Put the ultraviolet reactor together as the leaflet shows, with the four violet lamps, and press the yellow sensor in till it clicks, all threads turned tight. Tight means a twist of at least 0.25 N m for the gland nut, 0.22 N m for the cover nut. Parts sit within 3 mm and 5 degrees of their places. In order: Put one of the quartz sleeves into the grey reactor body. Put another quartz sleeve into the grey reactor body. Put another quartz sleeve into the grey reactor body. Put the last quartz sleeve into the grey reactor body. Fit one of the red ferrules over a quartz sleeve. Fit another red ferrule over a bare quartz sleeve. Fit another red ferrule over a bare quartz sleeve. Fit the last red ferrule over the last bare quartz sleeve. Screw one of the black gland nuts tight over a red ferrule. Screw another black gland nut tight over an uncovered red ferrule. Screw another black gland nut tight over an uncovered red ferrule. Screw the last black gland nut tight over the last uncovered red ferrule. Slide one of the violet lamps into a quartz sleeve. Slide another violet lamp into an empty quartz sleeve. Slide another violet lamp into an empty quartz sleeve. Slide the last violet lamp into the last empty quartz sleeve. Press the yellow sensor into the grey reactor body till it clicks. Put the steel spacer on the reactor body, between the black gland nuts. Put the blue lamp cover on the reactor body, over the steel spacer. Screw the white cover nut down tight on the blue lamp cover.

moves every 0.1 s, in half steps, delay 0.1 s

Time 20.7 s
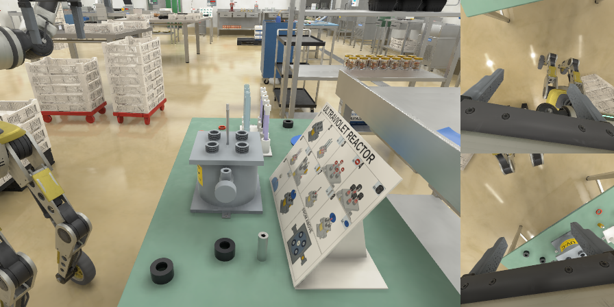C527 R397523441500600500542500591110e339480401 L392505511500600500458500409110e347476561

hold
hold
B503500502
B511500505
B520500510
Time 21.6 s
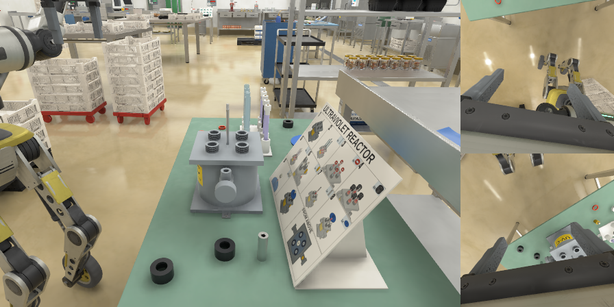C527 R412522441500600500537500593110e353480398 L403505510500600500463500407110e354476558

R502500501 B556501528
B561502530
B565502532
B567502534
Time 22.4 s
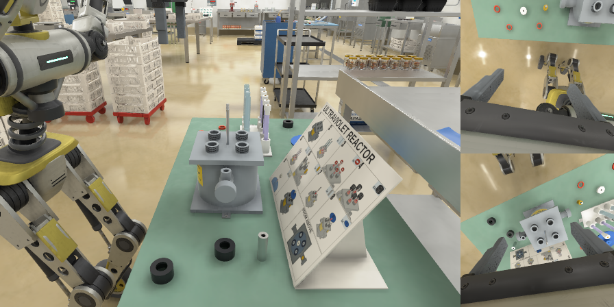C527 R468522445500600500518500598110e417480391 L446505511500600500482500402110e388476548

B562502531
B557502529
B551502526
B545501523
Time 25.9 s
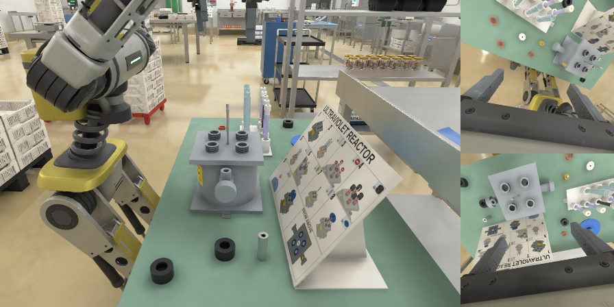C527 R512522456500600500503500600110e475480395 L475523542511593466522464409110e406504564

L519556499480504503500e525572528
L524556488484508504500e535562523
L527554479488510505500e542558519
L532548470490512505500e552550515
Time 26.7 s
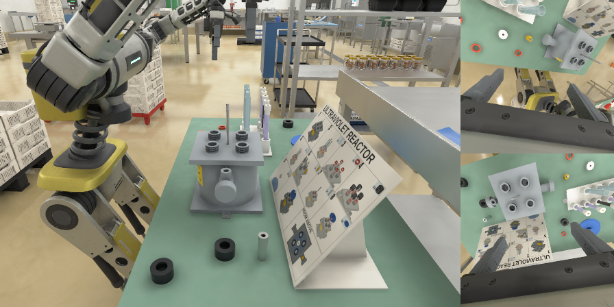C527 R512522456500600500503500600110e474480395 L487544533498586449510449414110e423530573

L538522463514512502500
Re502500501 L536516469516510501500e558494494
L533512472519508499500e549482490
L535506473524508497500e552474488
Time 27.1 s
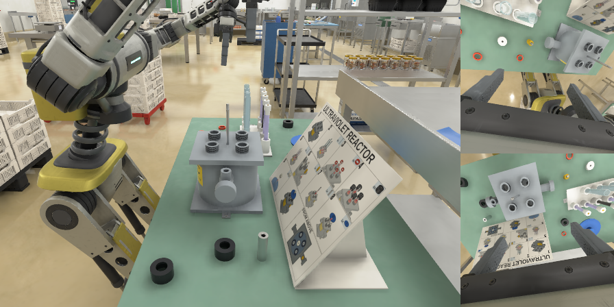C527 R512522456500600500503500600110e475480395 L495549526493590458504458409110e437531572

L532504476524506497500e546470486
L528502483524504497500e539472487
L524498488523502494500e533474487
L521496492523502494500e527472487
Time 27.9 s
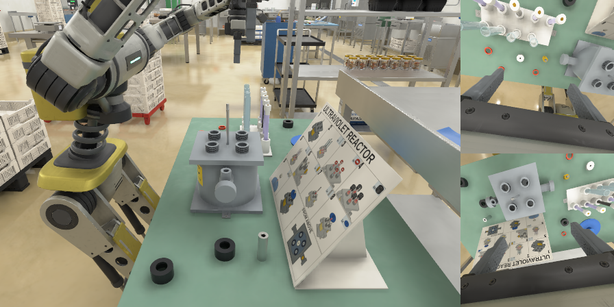C527 R512522456500600500503500600110e475480395 L506548520497600491497491400110e452518566

L508494502512500495500e507482492
L506496502509500497500e504488495
hold
L502498501
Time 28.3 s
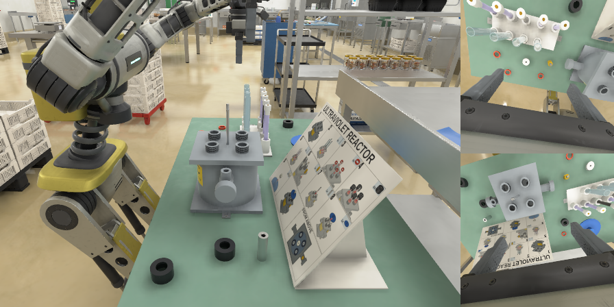C527 R512522456500600500503500600110e475481395 L507547520500600500497500400110e454514564

hold
L500500500
hold
L500500500500500500460
R501500484 L504504501502498501460
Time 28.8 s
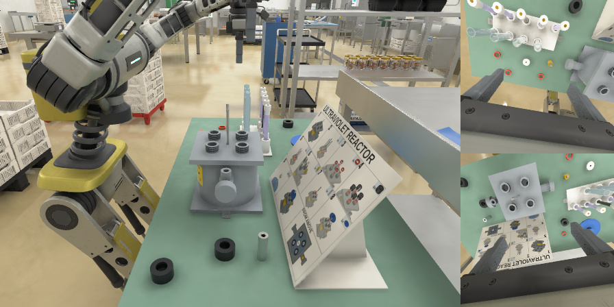C527 R512522456500600500503500600110e475481395 L507547521500600500497500400110e454514564

R501498461 L512512502502498501460
R503508428 L523536501500500500470
R503524399e491494403 L530566503
R503534384e486500392 L532588503
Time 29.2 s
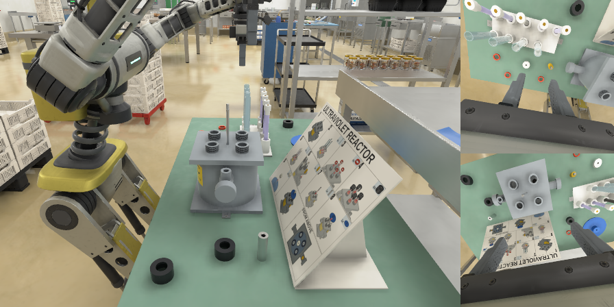C527 R513524444500600500503500600110e474480387 L511553521500600500498500400042e456515564

R503538378e484512391 L528596504
R503540378e481520394 L520582504
R505542378e476526399 L510560501
R503542378e472532406 L502534499
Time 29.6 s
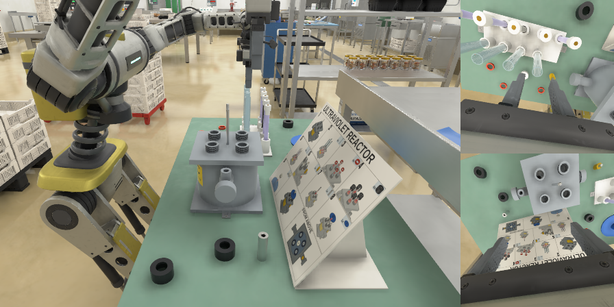C527 R513532417500600501503499600110e471482362 L516571522499600500498500400042e458520564

R503542378e468538411
R503540378e464542418 L500502500
R503540378e462546424
R505540378e460546432
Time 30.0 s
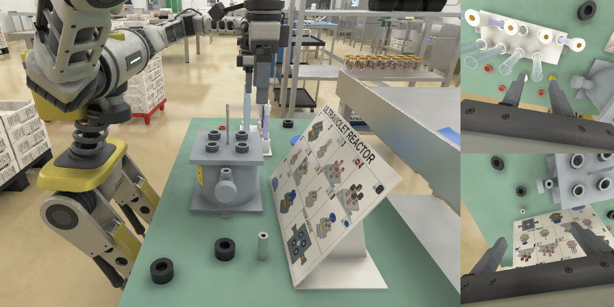C527 R514542390500600501503499600110e463490342 L516574522500600500498500400042e458521564

R504540380e459546440
R502534401e466540454
R501526427
R502514459
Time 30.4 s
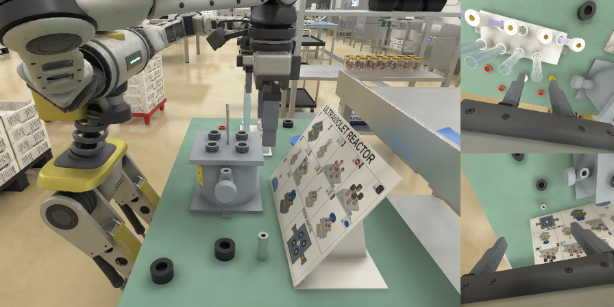C527 R515550366500600501503499600110e455500328 L516574522500600500498500400042e458521564

R503504484
hold
hold
L499522502
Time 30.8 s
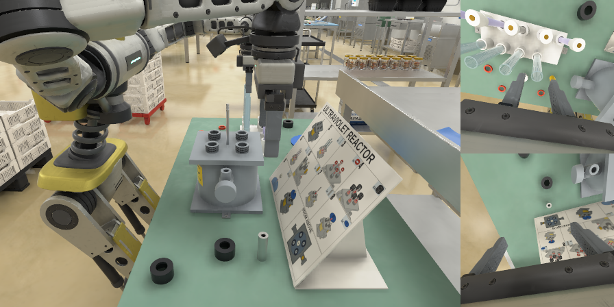C527 R515551363500600500503500600110e453503326 L516574522500600500498500400042e458521564

L499544502
L498548501
L498540499
L500524500
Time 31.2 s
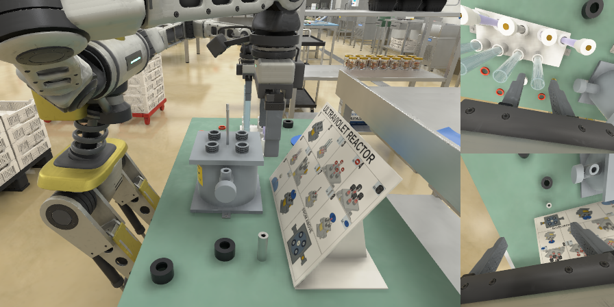C527 R515551363500600500503500600110e453503326 L516582522500600500498500400042e458523565

L500508500
hold
hold
L500500500500500500460
L500500500500500500460
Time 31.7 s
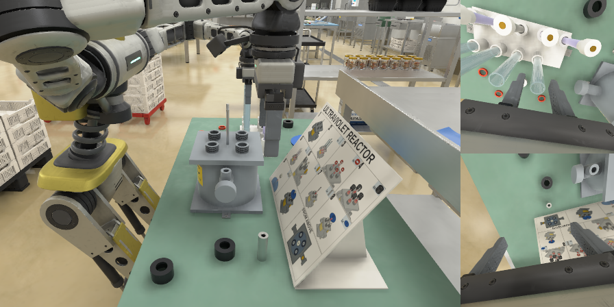C527 R515551363500600500503500600110e453503326 L516585522500600500498500400042e458524565

L500500500500500500466
hold
L500488500
L500466500
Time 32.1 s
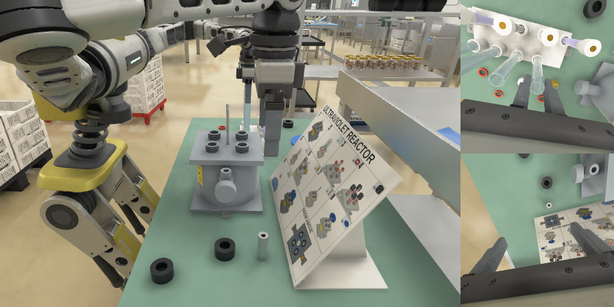C527 R515551363500600500503500600110e453503326 L516585522500600500498500400022e458524565

L500448500
L500442500e499476496
L501442498e499476496
L501442498
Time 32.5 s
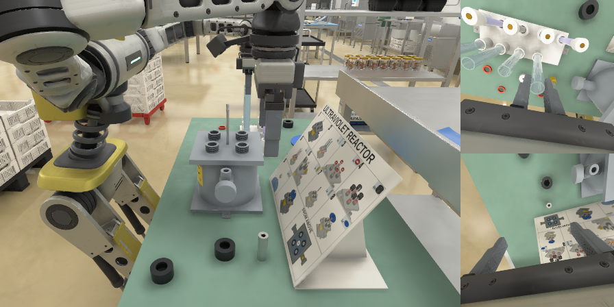C527 R515551363500600500503500600110e453503326 L516575522500600500498500400022e458521564

L493438489
L479430471500498500500
L463428449
L449432433500498500500
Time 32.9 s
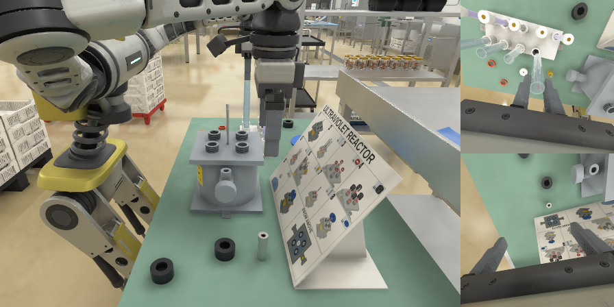C527 R515551363500600500503500600110e453503326 L514561519500600500498500400022e458517563

L440440422500498500500
L436446414500496500500e514452475
L438452408e519444466
L441456403499496502500
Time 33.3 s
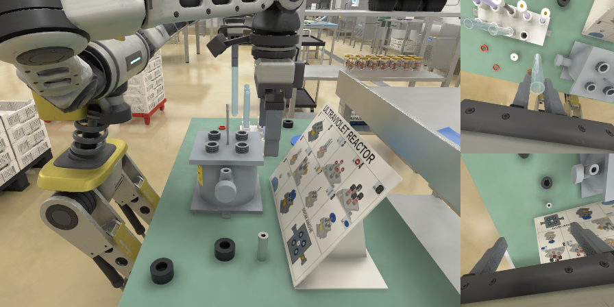C527 R515551363500600500503500600110e453503326 L503548505501600500500500400022e460508559

L447462399
L457470391498496501500e535440431
L467478386e537438419
L477484381500496500500e541446406
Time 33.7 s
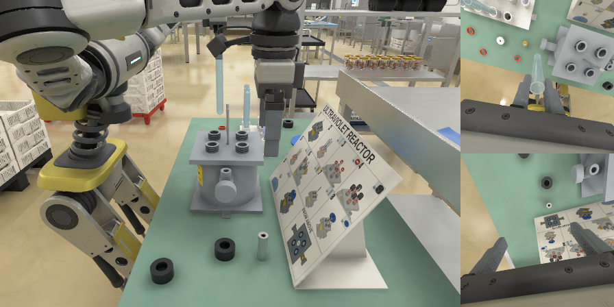C527 R515551363500600500503500600110e453503326 L490538480500600501503501400022e467495547

L488492378e542454396
L497500376498498501500e538466392
L505504378498498501500e533476391
L508506381498496499500e527484389
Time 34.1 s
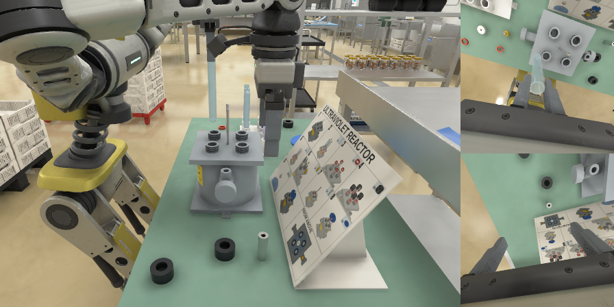C527 R515551363500600500503500600110e453503326 L487536454500600502505502400022e476485524

L506508395e518492403
L505506420e510498426
L504504451e505500456
L504502480
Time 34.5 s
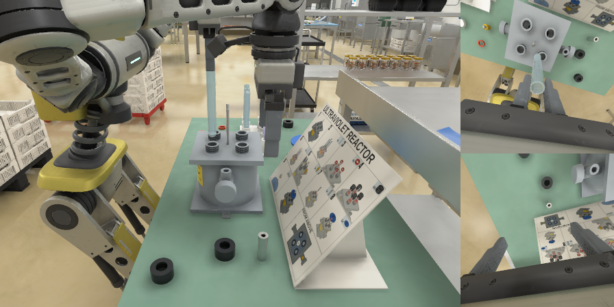C527 R515551363500600500503500600110e453503326 L488537432500600501507501400022e480482503

hold
hold
hold
L498516499
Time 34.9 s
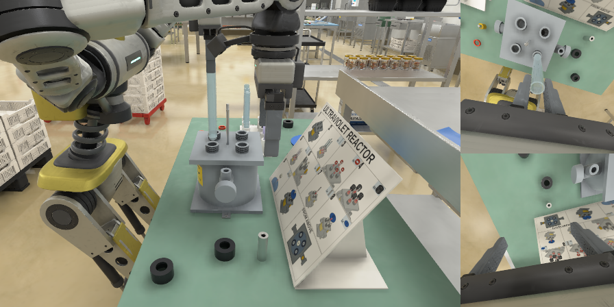C527 R515551363500600500503500600110e453503326 L488538430500600501507501400022e480482501

L496532501
L496542501
L498548499
L500566500
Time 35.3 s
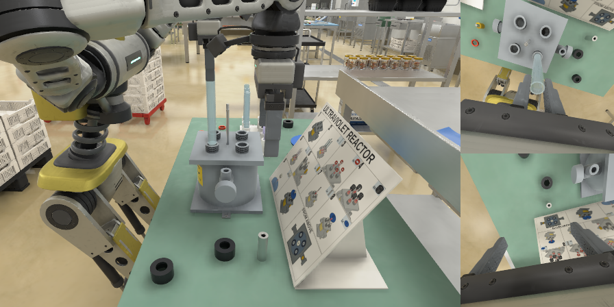C527 R515551363500600500503500600110e453503326 L487544430500600501507501400022e482484501

L502586501e518524495
L502598501e520526489
L500598500e523532486
L500596500498500499500e524534484
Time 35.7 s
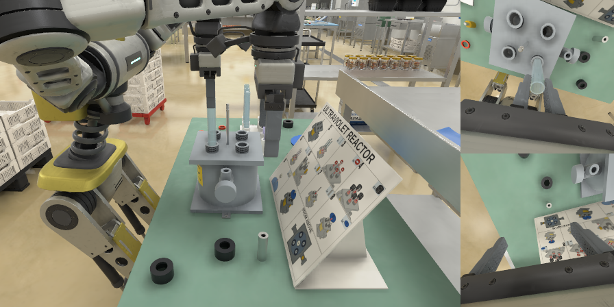C527 R515551363500600500503500600110e453503326 L488559430500600501507501400022e486490499

L500592500e522534482
L500572500e515526484
L500548500
L499522502
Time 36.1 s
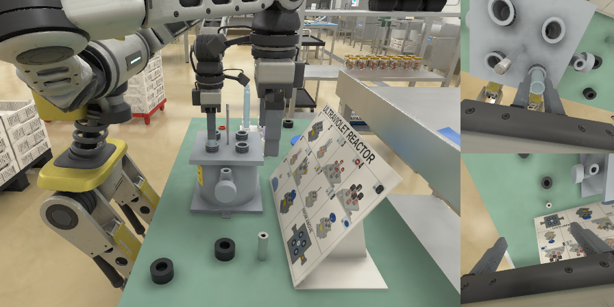C527 R515551363500600500503500600110e453503326 L488581430500600500507500400022e491497495

hold
hold
hold
L502502501500500500520
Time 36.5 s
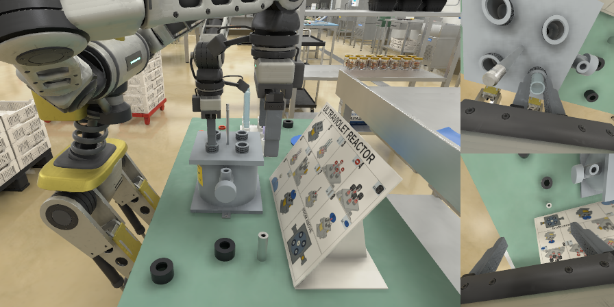C527 R515551363500600500503500600110e453503326 L488584430500600500507500400022e491498495

hold
hold
hold
L500486500
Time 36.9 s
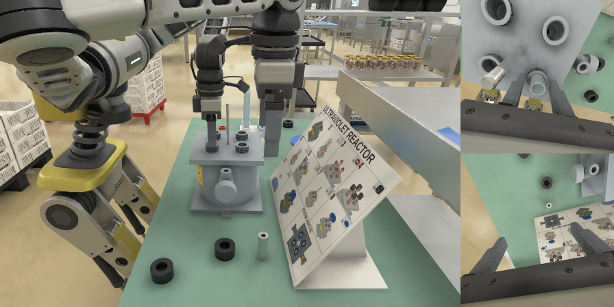C527 R515551363500600500503500600110e453503326 L488584430500600500507500400042e491498495

L500464500
L497456510
L490464526500496500500
L483476556502492501500
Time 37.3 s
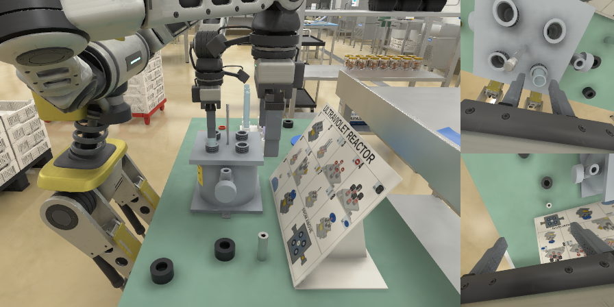C527 R515551363500600500503500600110e453503326 L487577431501600500507500400042e490495497

L474484588501488502500e475476582
L475490612500482500500e466478607
L489492620500478500500e458492619
L507494623500476500500e450508627
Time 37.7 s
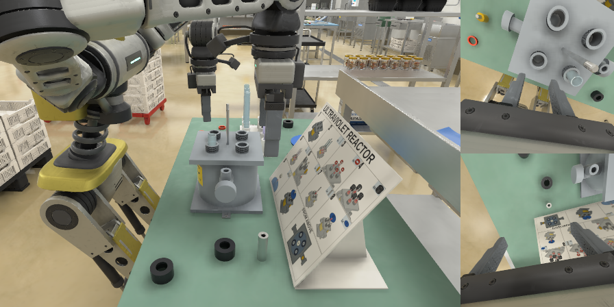C527 R515551363500600500503500600110e453503326 L483574452501600500518500402042e485491515

L523496626502474501500e443524629
L536494625502474501500e435534620
L543494621502476501500e430542609
L550494619502478501500e433554593
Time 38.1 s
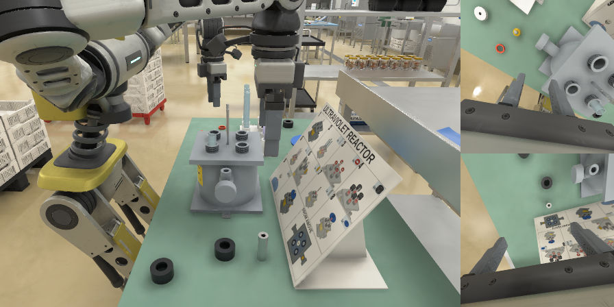C527 R515551363500600500503500600110e453503326 L488572479500600499537499407042e472495543

L556494619502480501500e439568580
L558494620502486501500e445570565
L559496618e454564549
L561500618
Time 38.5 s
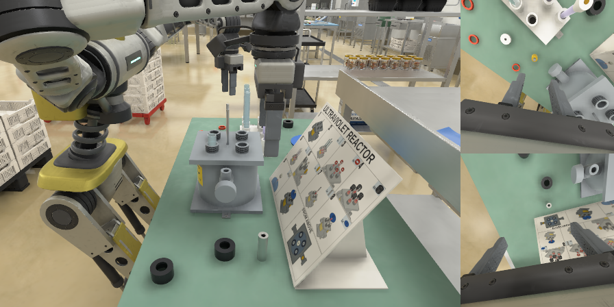C527 R515551363500600500503500600110e453503326 L500571505500600499548499412042e458509561

L563504619
L558510613
L550520598
L537530573
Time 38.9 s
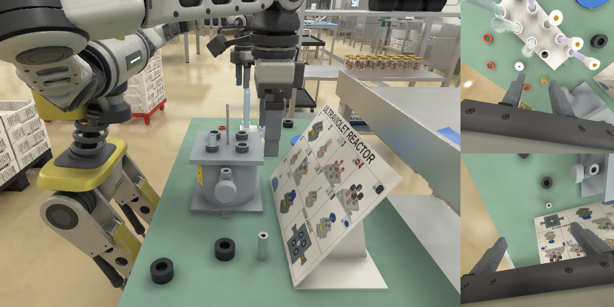C527 R515551363500600500503500600110e453503326 L512572529500600499548499412042e451518567

L521538542
L509544517
L505548506
L501538502
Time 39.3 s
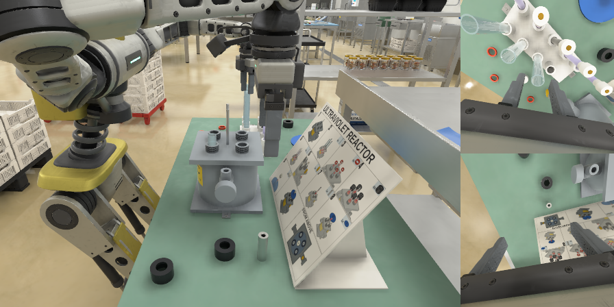C527 R515551363500600500503500600110e453503326 L516581537500600500548500412042e451522567

L500518500
L500504500
hold
hold
L500500500500500500460
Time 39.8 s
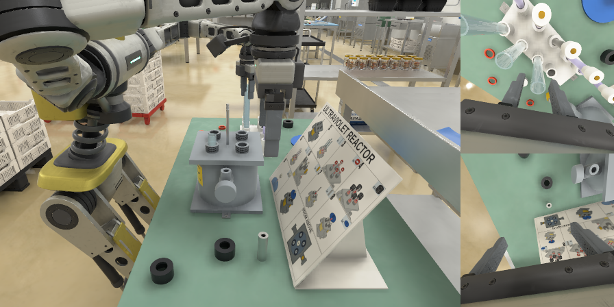C527 R515551363500600500503500600110e453503326 L516585537500600500548500412042e451523567

L500500500500500500460
L500500500500500500460
hold
L500486500
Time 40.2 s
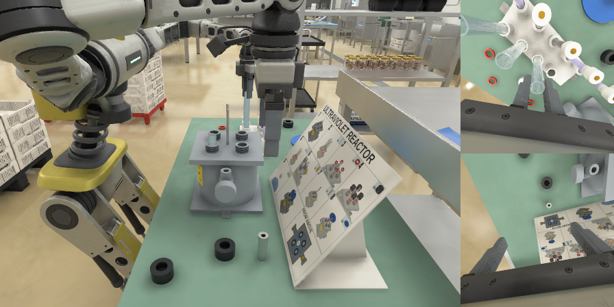C527 R515551363500600500503500600110e453503326 L516585537500600500548500412022e451523567

L500464500
L500448500
L500440500
L501438498
